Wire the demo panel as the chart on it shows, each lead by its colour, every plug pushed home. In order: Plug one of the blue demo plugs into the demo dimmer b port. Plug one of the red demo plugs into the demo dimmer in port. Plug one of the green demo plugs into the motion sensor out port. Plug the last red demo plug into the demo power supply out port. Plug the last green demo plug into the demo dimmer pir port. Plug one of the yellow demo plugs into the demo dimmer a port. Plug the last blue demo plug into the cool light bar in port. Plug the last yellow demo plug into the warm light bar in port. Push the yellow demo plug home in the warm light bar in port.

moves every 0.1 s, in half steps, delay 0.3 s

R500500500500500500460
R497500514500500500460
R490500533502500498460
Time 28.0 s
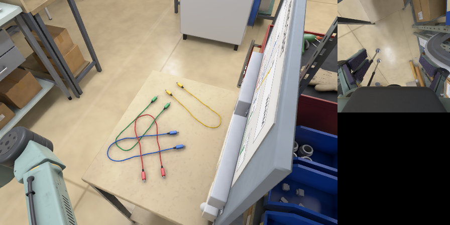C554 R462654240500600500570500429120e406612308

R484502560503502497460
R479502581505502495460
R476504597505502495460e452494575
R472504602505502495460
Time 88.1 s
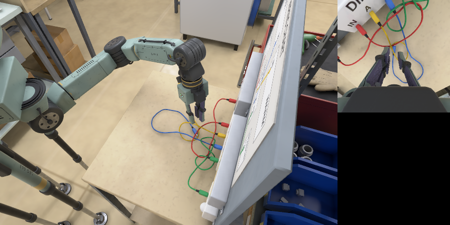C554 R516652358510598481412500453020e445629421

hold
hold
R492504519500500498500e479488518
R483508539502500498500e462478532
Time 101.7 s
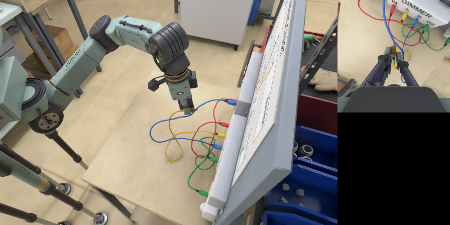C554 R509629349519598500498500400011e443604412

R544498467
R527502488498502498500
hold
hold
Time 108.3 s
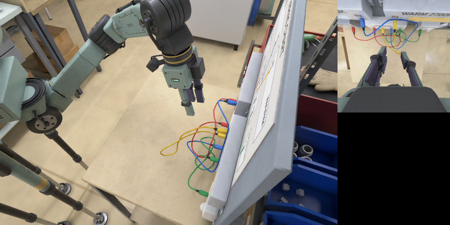C554 R508605338525597491464501407040e445595401

hold
hold
hold
R520514492502502500460
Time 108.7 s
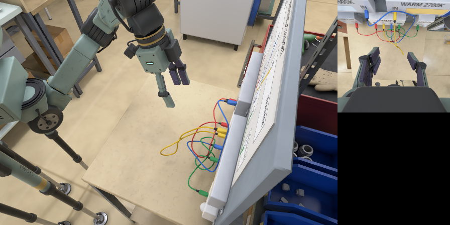C554 R498598342529595489464500407070e439594408

R541528483502502500460
R566546472502502502460
R582556465501502504460e545518457
R589562463501502504462e546520451
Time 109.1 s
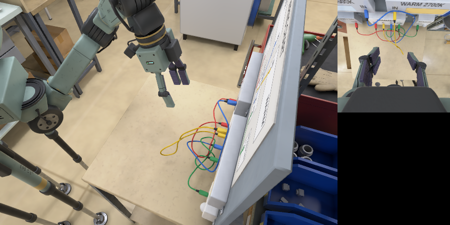C554 R500599341529595489463500407070e440594407

R586562464502502502500
R568548472502502502500
R548534480
R525518489
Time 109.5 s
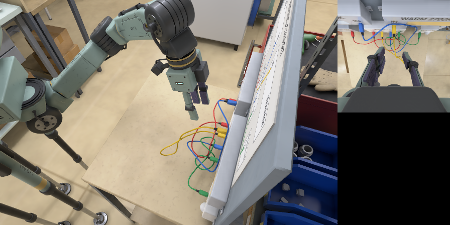C554 R515610334525596489462500408041e448598399

R509506496500500498500
hold
hold
hold
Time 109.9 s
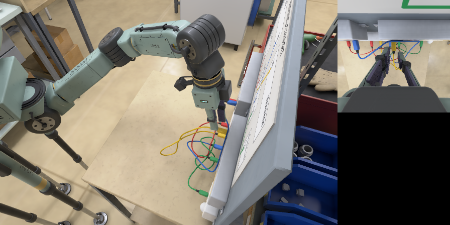C554 R526617330523597490461500408020e454601391

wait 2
R504514499
R507530497
R509532496498500500500
R509524498
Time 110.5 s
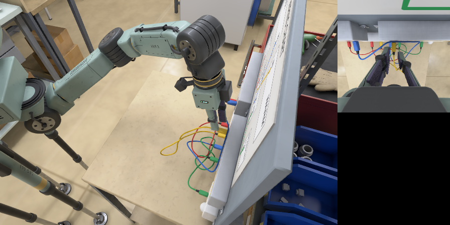C554 R526617330524597490461500408020e454601391

R504512499
R502508498
hold
hold
